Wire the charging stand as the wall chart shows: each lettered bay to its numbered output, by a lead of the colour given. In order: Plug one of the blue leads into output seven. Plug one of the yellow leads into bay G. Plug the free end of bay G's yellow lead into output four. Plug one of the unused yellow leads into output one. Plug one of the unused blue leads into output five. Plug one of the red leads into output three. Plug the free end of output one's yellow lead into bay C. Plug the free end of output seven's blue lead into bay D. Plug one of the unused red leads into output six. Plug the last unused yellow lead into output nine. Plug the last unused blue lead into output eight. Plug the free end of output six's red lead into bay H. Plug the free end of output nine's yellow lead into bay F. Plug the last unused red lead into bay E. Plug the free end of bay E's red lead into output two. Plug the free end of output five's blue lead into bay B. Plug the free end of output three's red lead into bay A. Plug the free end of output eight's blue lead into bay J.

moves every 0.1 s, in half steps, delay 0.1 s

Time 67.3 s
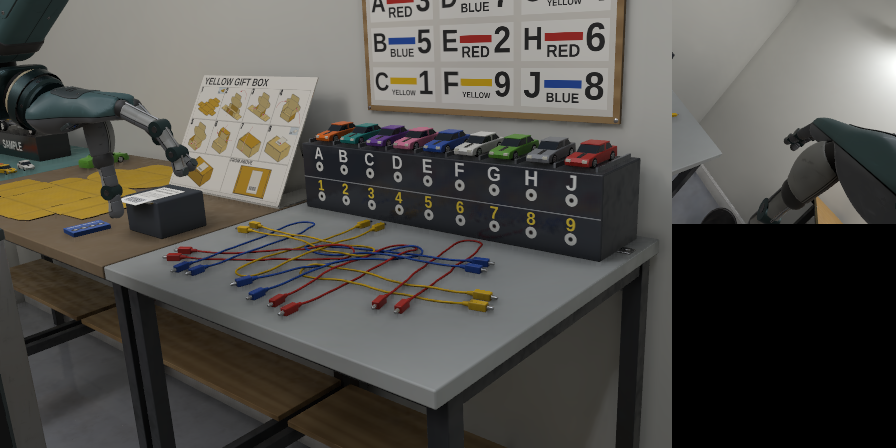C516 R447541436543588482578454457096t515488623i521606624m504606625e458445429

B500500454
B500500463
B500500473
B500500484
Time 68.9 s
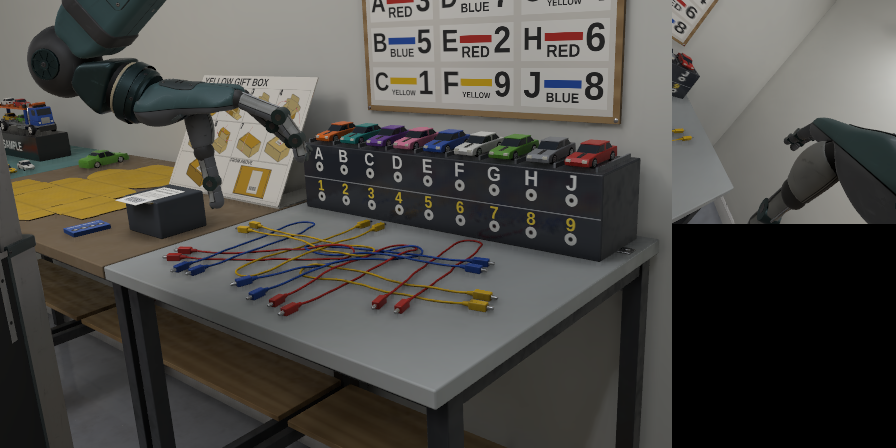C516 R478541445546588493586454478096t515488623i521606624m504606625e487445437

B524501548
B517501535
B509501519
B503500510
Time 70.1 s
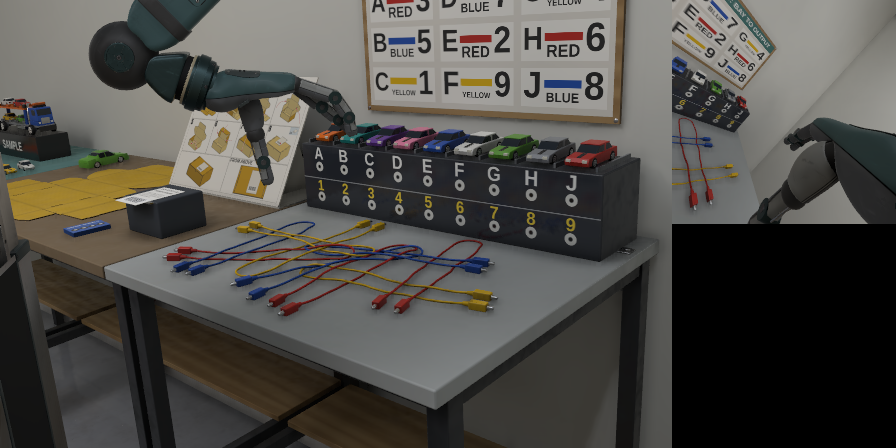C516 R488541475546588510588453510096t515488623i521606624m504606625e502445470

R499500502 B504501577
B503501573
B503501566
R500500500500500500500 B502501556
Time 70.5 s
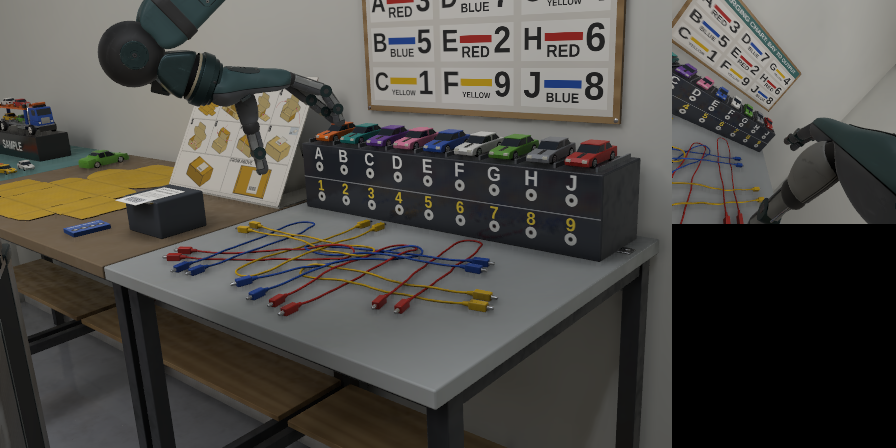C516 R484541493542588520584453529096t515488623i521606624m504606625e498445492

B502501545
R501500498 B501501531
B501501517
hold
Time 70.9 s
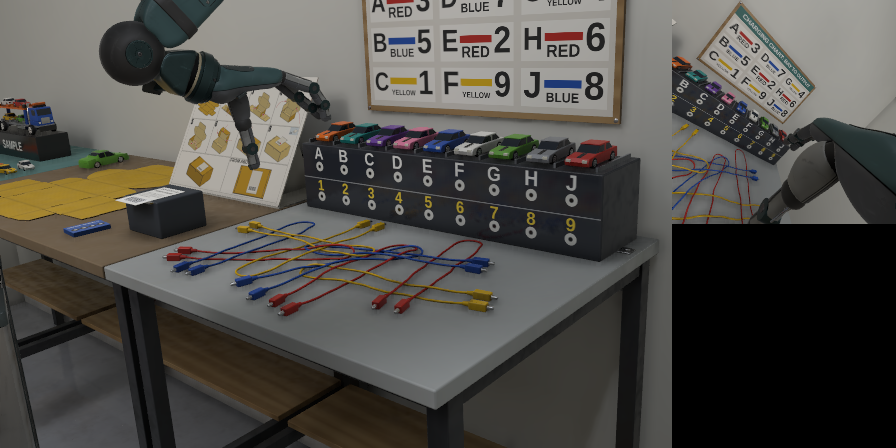C516 R480541502540588524580453538096t515488623i521606624m504606625e494445505

hold
hold
hold
B500500500
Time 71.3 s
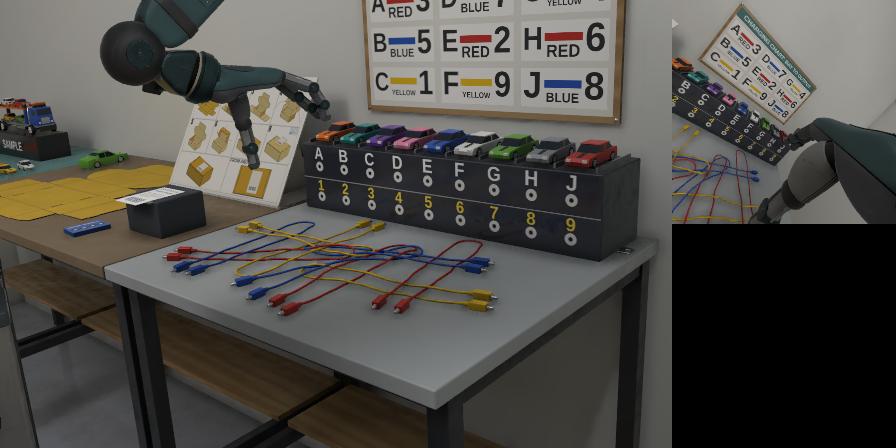C516 R480541503540588525580453539096t515488623i521606624m504606625e493445505

Ri499500500m500492500
Ri497500500m500470494
Ri495500500m501447474
Ri495500500m502449453
Rm502469457
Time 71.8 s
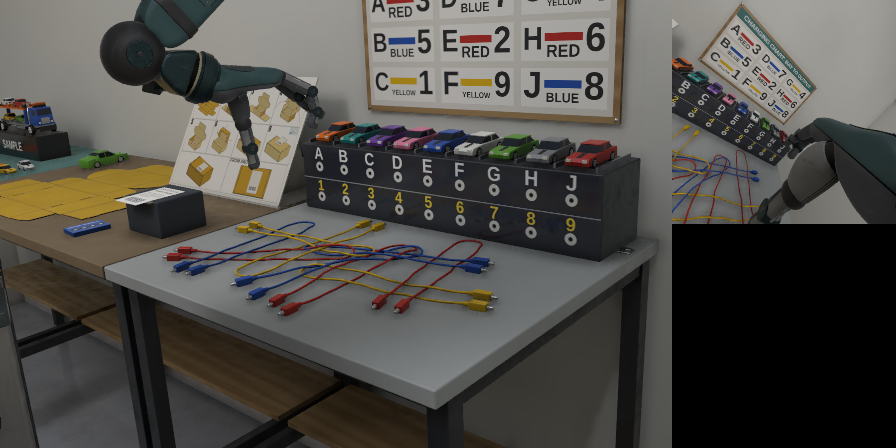C516 R480541503540588525580453539087t515488623i518605624m505574618e493445505

Rm501490475
hold
Rm500500497
Rm500500499
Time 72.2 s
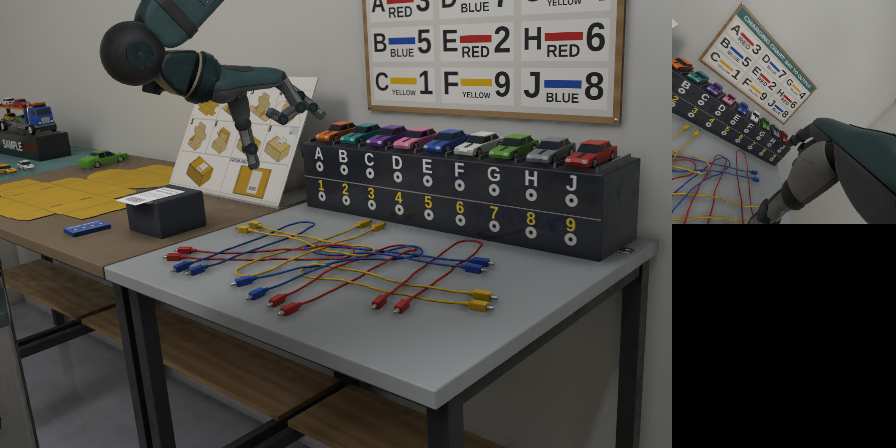C516 R480541503540588525580453539072t515488623i515605624m506544576e493445505

R508506499499502502500t500508502i500486502
R533526494495508507500t500512502i500483502
R561544487492514514500t500511501i500485501
R581554479490520518500t500511500i500489500
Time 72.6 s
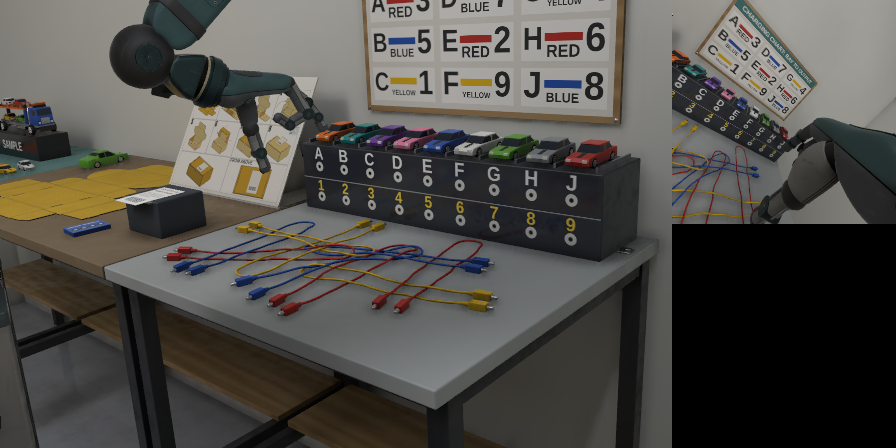C516 R484544502538590522582457537056t515497625i515591626m506544575e494444504

R591552471491520520500t500509500i500489500
R593546465489522522500t500510500i500489500
R596540457489522522500t500510500i500489500
R596530450491522523500t500509500i500488500
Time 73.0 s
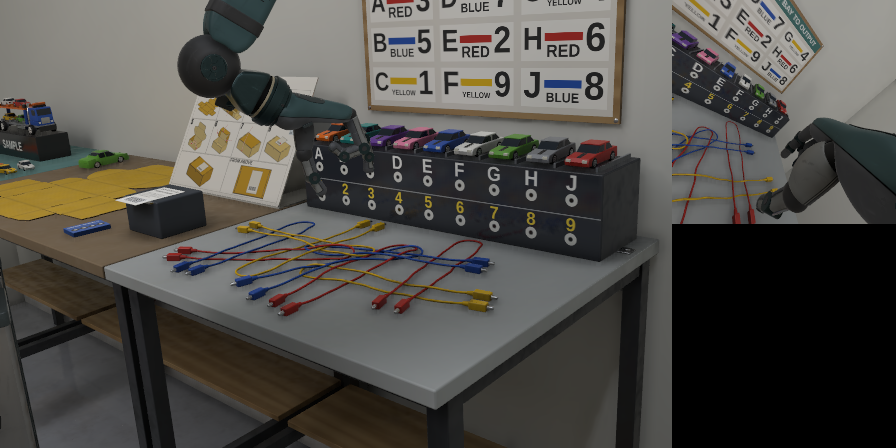C516 R502555496527596511592471526038t515508625i515578626m506544575e500435493

R596522443491522523500t500509500i500489500
R594514436494522523500t500509500i500494500
R589506428494522523500t500510500i500496500
R586494423496522524500i500498499
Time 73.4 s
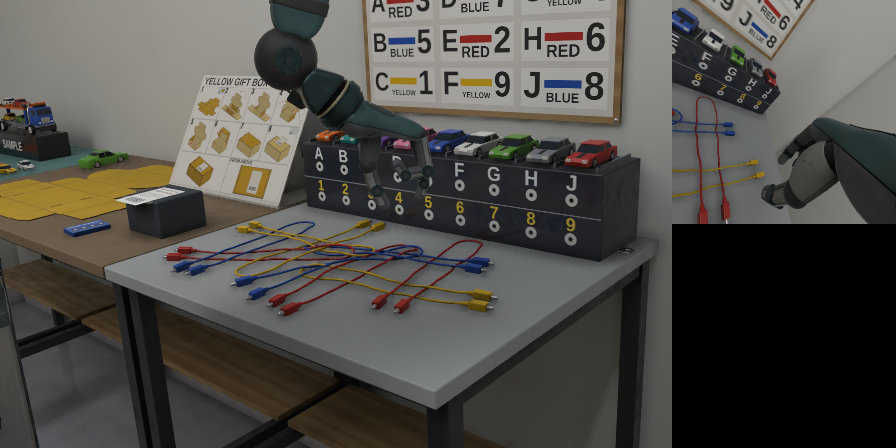C516 R519560486514599504598485514023t515518625i515567626m506543574e503426480

R582486418496520524500t500509498i501489497m500500498
R573480414497520522500t500505500i500499500m500500499
R565474414498518520500t501510498i501491498m500500499
R554470420499516519500t500499500i499505501
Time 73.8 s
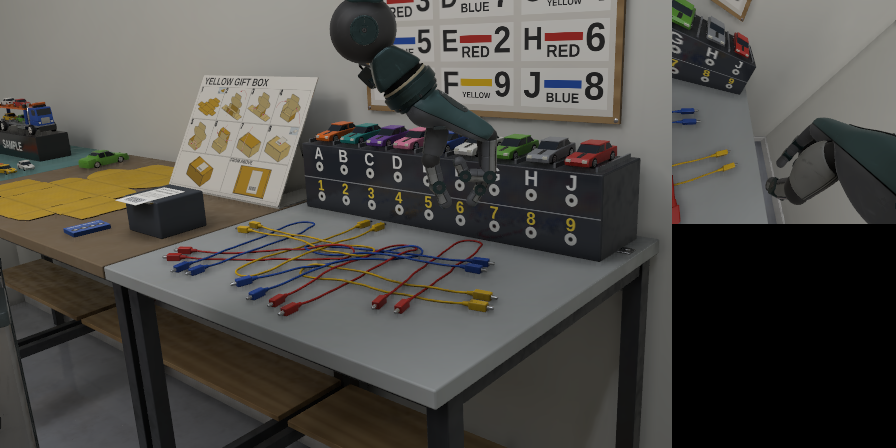C516 R536557468496600501600504498009t515528624i516561625m506543573e503417466

R539474434500512514500t499499500m500500501
R519484462500508507500t499497501
R506494485
hold
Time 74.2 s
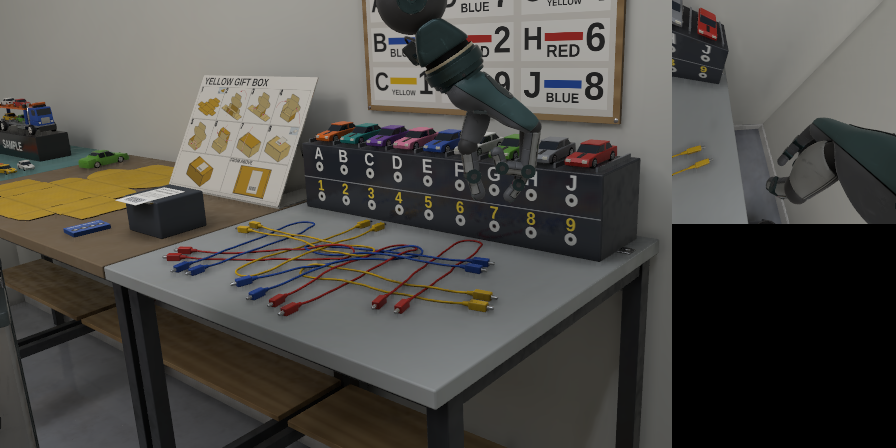C516 R543553458488599502599512490011t515528624i515564625m506544574e502411458

hold
hold
hold
Re497500500
hold
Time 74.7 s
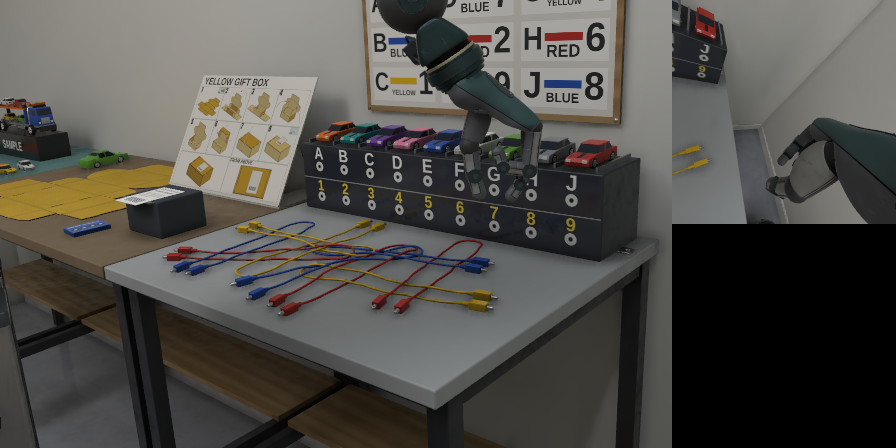C516 R543553457488599501599512490011t515528625i515565625m506544574e502411458

Re494500501
R500498500e494498501
Re492500501
Re490500500
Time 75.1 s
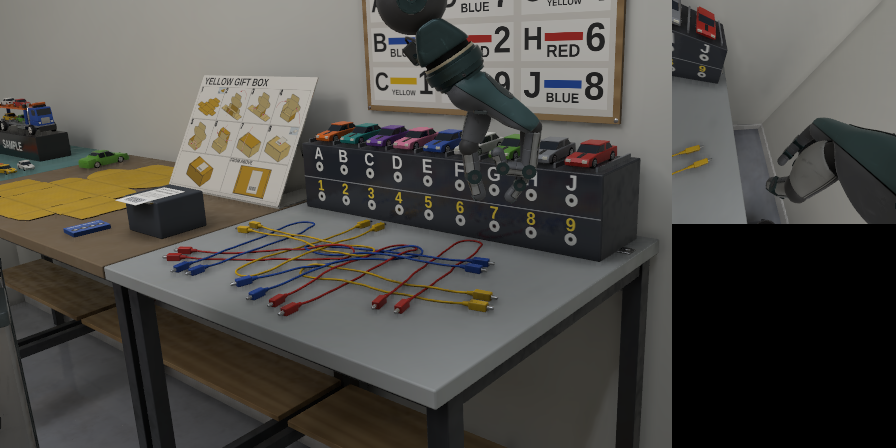C516 R543553457488599501599512490011t515528625i515565625m506544574e501411458

Re487502501
Re486500502
R500498500e484502501
Re483502503
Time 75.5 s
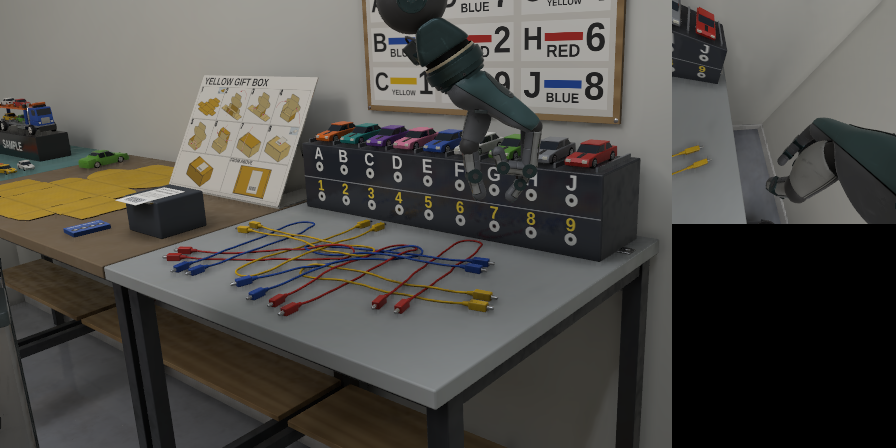C516 R543553457488599501599512490011t515528625i515565625m506544574e499412458

Re482504502
Re482504502
Re482504502
Re482504502
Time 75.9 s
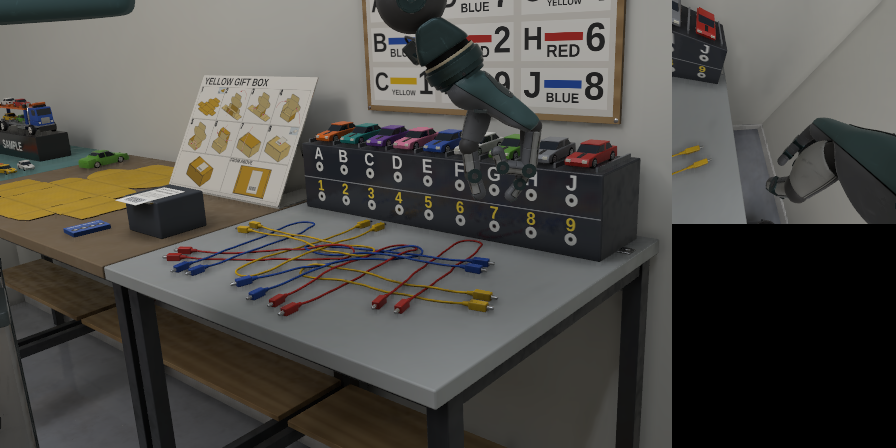C516 R543553457489599501599512490011t515528625i515565625m506544574e495413458

Re480506503
Re479508502
Re476508503
Re476510503
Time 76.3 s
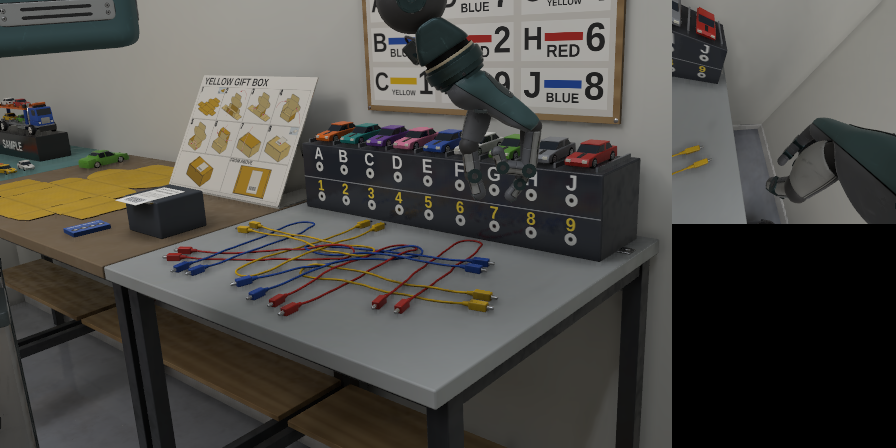C516 R543553457489599501599511490011t515528625i515565625m506544574e491414459

Re476510503
R500500500e476510503
Re482510502
Re484508501
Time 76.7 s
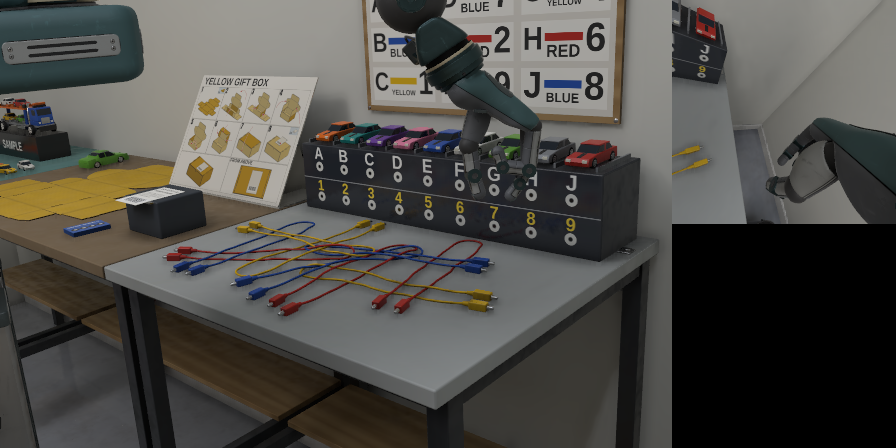C516 R543553457488599501599512490011t515528625i515565625m506544574e486416459

Re489506502
R500502500
Re494504501
hold
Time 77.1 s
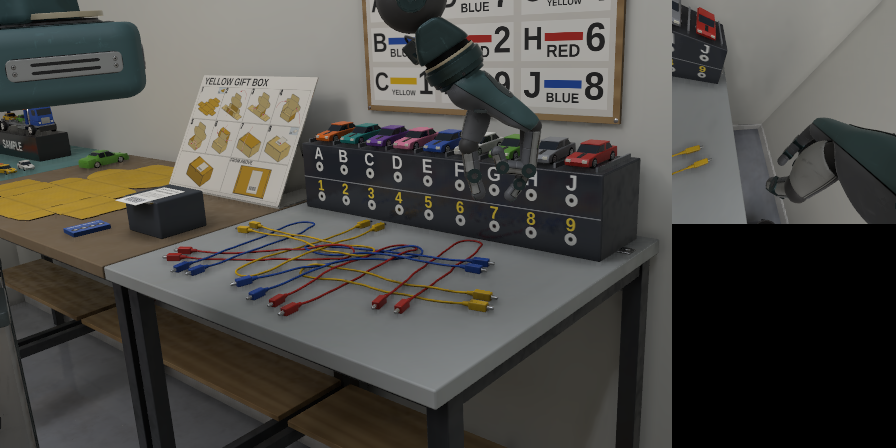C516 R543553457488599501599512490011t515528625i515565625m506544574e483417459

R500502500
hold
hold
R503514534494482498500t500501500i500499500
R505528569487464494500
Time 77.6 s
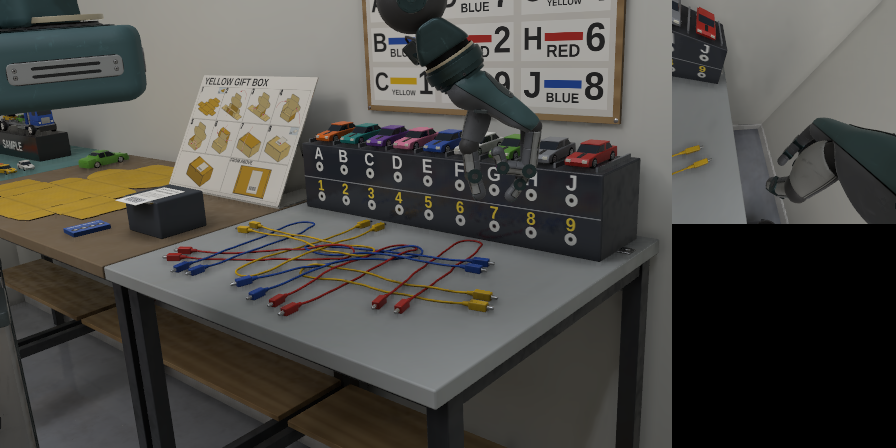C516 R543553457488599501599512490011t515528625i515565625m506544574e483417459

R507538595484452489500
R508542603482448487500
R507542605482446487500
R506542607482448485500
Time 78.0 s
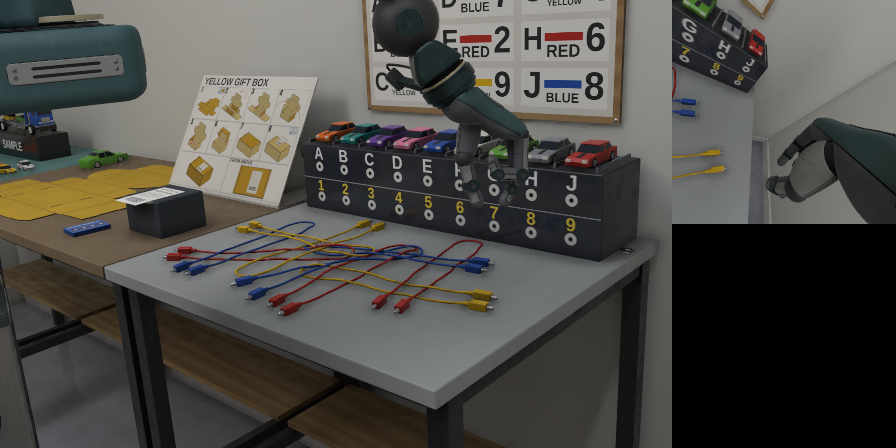C516 R544560473496599488598506520010t515529625i515564625m506544574e488423469

R505542611483448483500
R505542611483448483500
R505544611483448483500
R505544611482450480500
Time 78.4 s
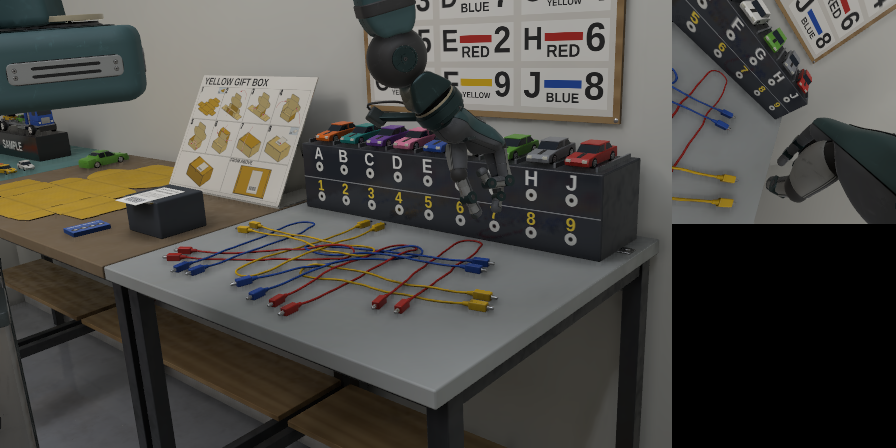C516 R546567491511597478587502550010t515529625i515564625m506544574e492432482

R503548610483450479500
R503550607483452479500
R501554599487460481500
R502552584489468485500
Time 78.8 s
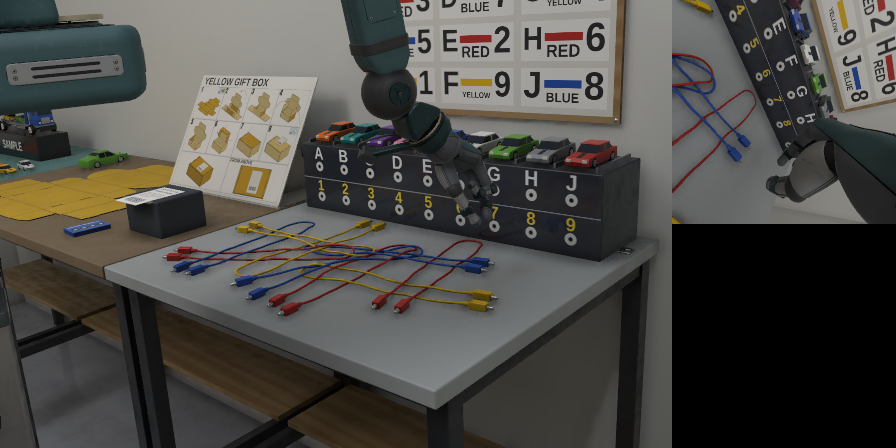C516 R549578515535589473560500580010t515529625i515564625m506544574e493444496

R501534554494480491500
hold
hold
hold
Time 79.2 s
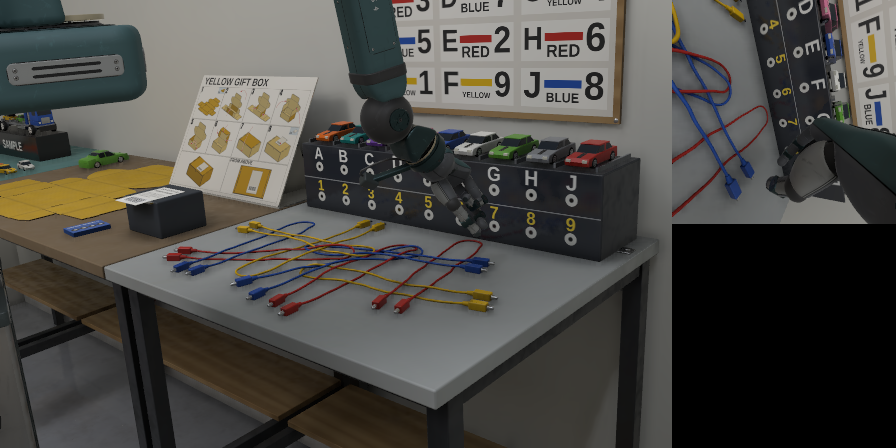C516 R550585527546585474548501588010t515529625i515564625m506544574e493453502

hold
hold
R499500502
hold
hold
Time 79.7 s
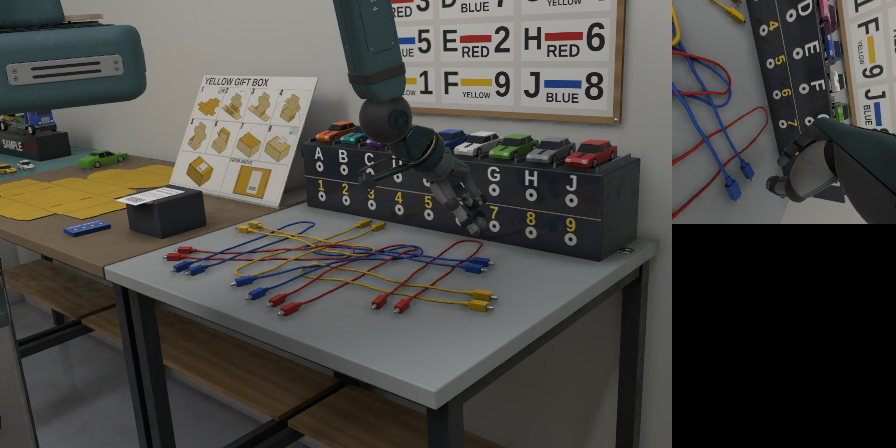C516 R549584527546585475548501588010t515529625i515564625m506544574e493453503

hold
R501528498500498497500
R500554497
R500558497500498497500
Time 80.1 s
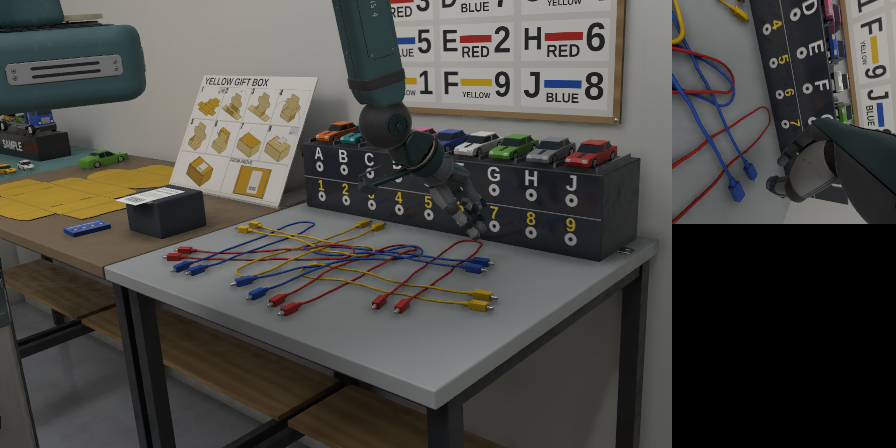C516 R549588527547585475547500588010t515529625i515564625m506544574e493454503

R498546499
R498534499
R500528500
R502516501
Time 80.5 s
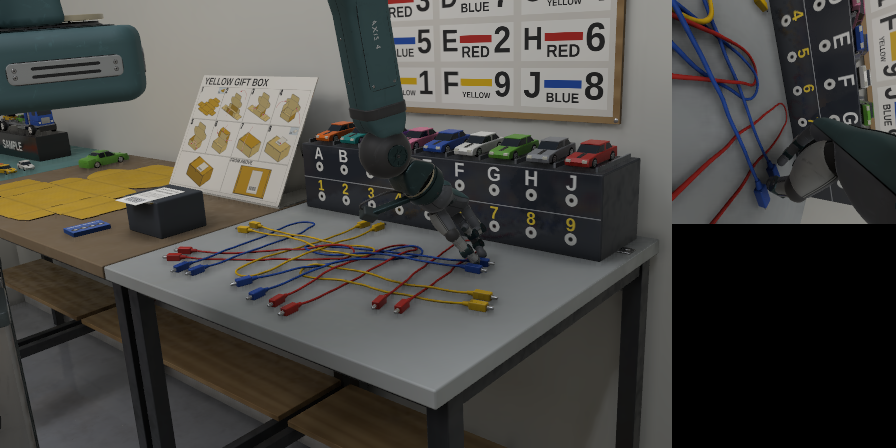C516 R549597526548584475547500588009t515529625i515564625m506544574e495464503

hold
Ri500501500
hold
Rt502500500
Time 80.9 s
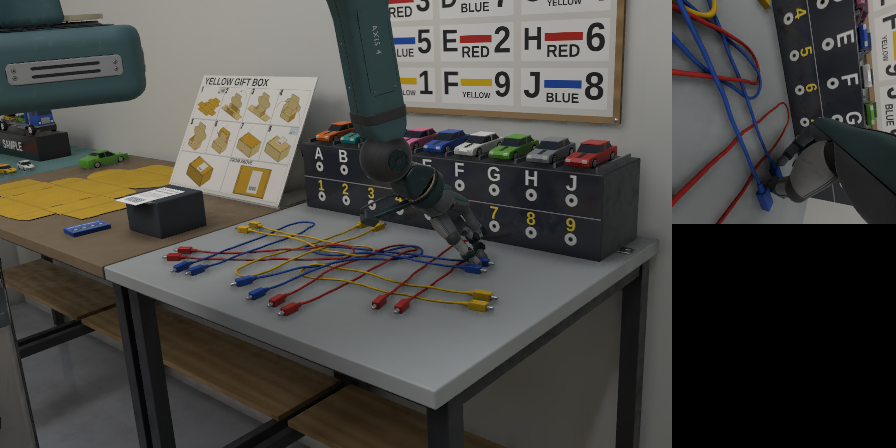C516 R549598527548584475547500588009t514529624i515564625m506544574e495466504

Ri500501501
Rt501505500i500497501
R497504500
Rt501505500i501495500
Rt500505500i501493500
Rt500505500i501492500
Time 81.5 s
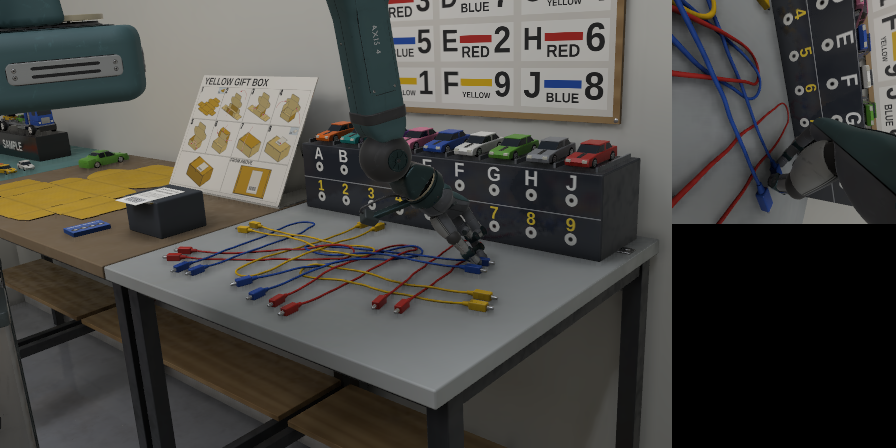C516 R549598527548584475547500588004t515534625i515562626m506544574e495466504

Rt500505500i501491499
Rt501505498i502491497
Rt502514495i503482493m500500498
Rt503523490i505473488m500500497
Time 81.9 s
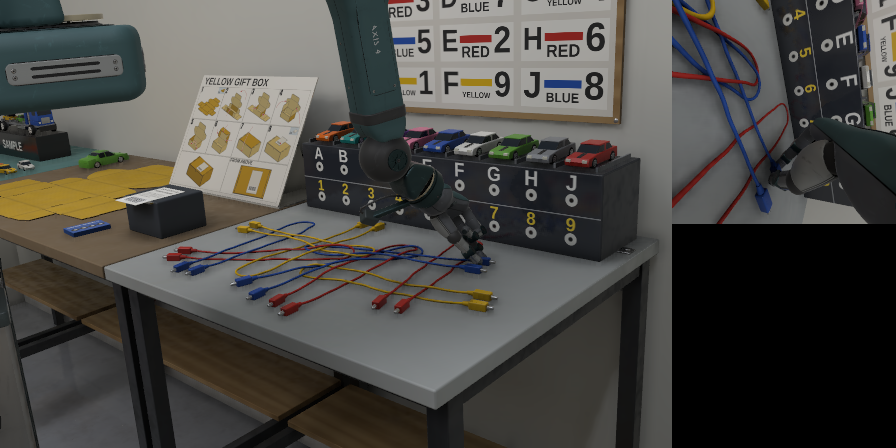C516 R549598527548584475547499588000t515536625i515559627m506544574e495466504

Rt503525489i506471487m500500497
Rt503525489m500500497
Ri506471486m500500497
R498496496m500500497
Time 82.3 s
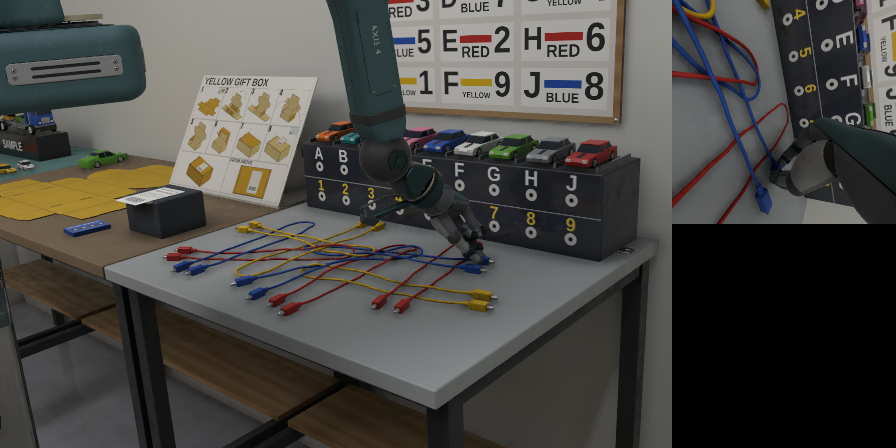C516 R549598527548584475547499588000t515538624i516558626m506544571e495466504

R498478496m500500497
R501456506499498502500t503522491i505474489m500500497
R502442521500496500500t501514495i503482493m500500497
R503452524500496500500t501511496i502485495m500500497
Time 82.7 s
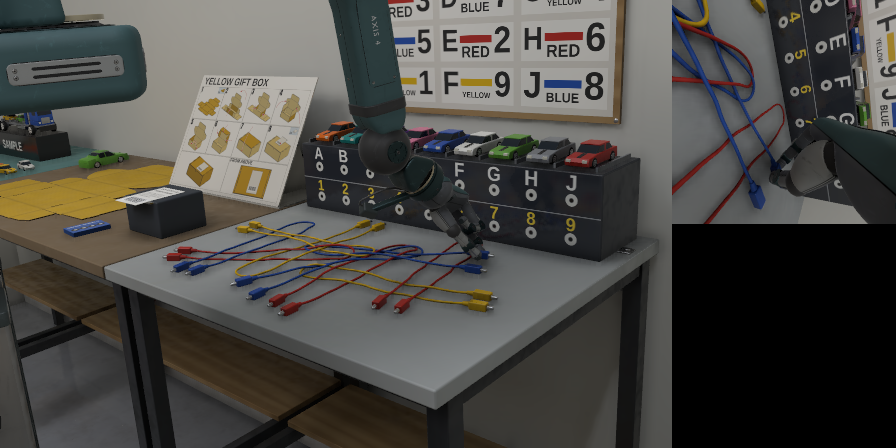C516 R549594527548584475546500589000t515538624i516558626m506544567e495462504

R502474514m500500497
hold
Rm500501498
hold
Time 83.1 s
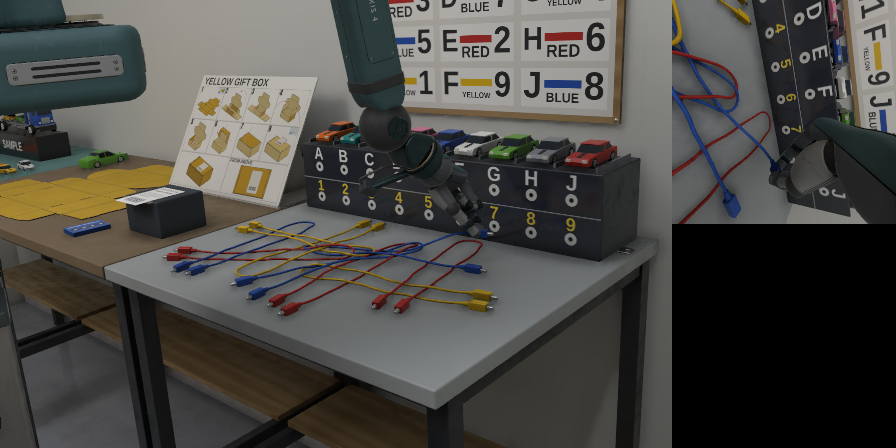C516 R550587530548584476545500589000t515536624i516558626m506544564e493456504

R500500500498498499500
R498502506487488498500
R496504512475474497500
R496504517466464496500
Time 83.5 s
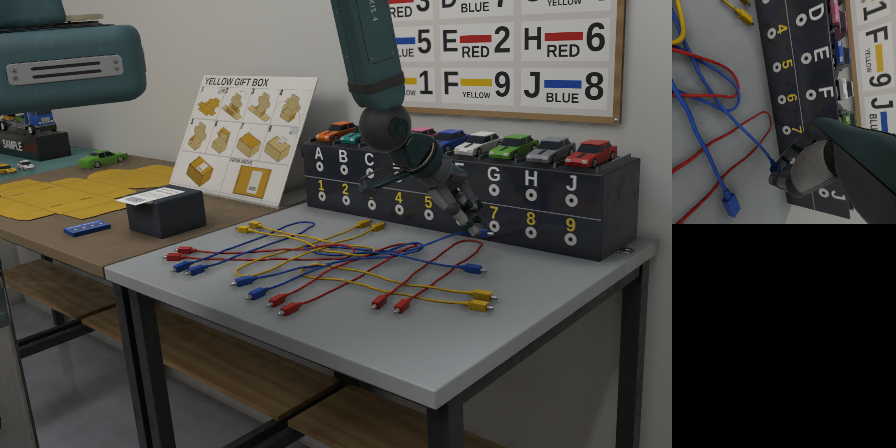C516 R549587531549583475542503591000t515536624i516558626m506545563e493456505

R494504515463460496500
R494504515463460496500
R494504515466460496500
R494506515466458496500
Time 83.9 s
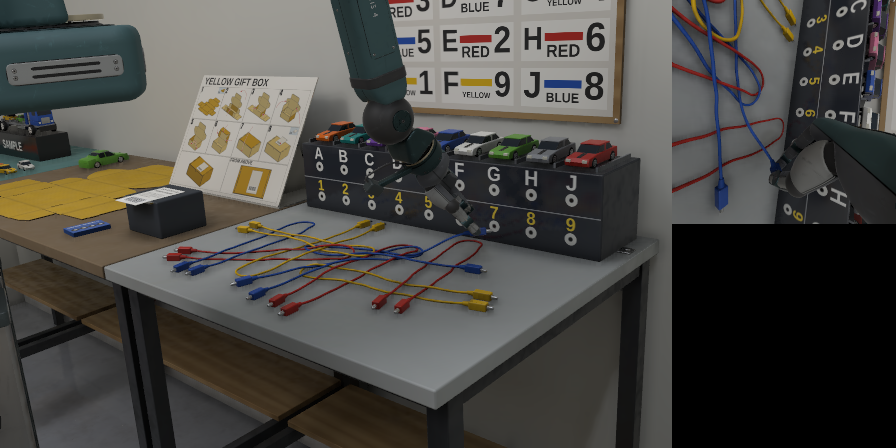C516 R549588533558576470520522595000t515536624i516558626m506545563e491456507

R494506515468458497500
R495504514468458497500t502514496i503485495
R497504515471458497500t502513496i502486495
R498504513471458497500
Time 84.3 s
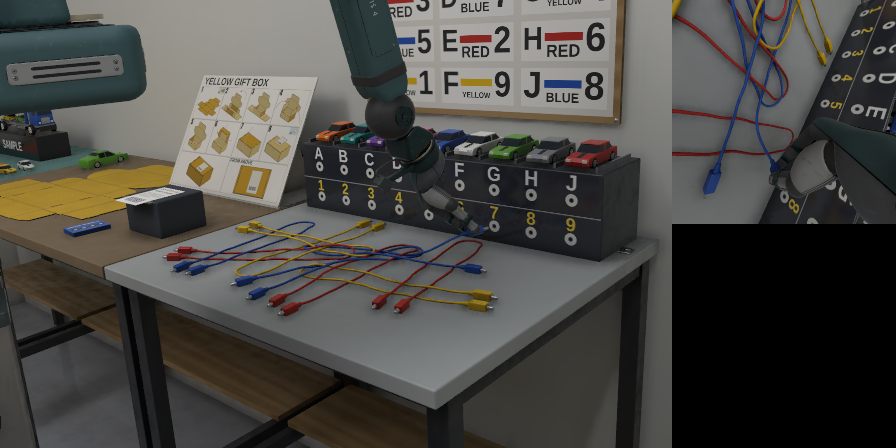C516 R548589536569567472493544589000t515536624i516558626m506545563e490456510

R499506512470456498500t502514495i502485494
R501504513471456499500t502513496i503486495
R504506512472456498500t502514496i503485495
R507506515474458499500t501514495
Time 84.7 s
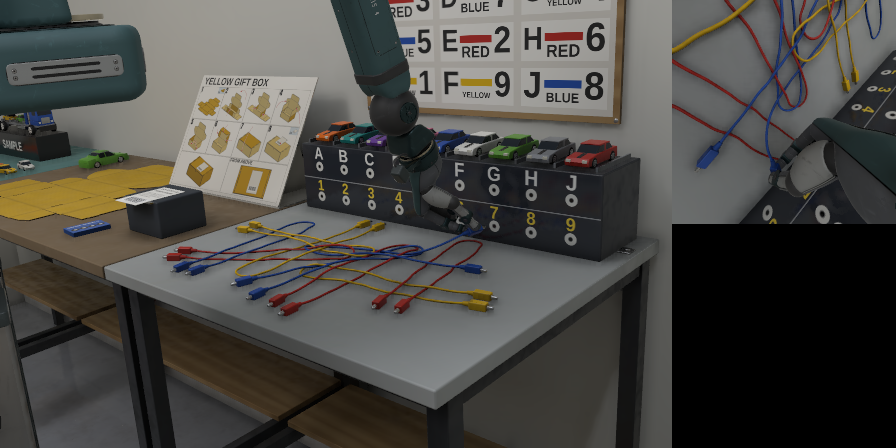C516 R548589540578560483466564569000t516536624i516557626m506545563e489457512

R510508517478462499500t501513496i502486495
R517510524486474500500
R525512527
R519510521
